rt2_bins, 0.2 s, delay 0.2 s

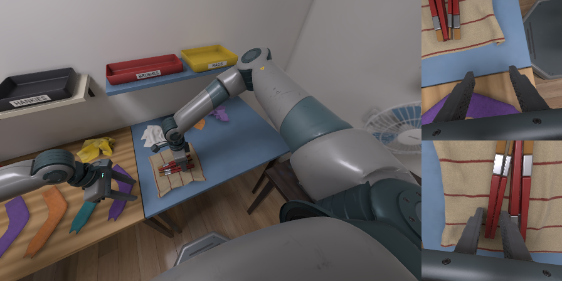R 514 -44 30, 0 -1 -100, 100 -9 0, 30. L 450 177 89, 0 -34 -94, -100 0 0, 61. Base. Head -23 49. Camera 128 -28 649, 60 -25 -76, -38 -92 0

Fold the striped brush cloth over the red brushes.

0 128 128 125 128 128 128 196 128 128 128 128 128 128 134 128 128 128 128 128
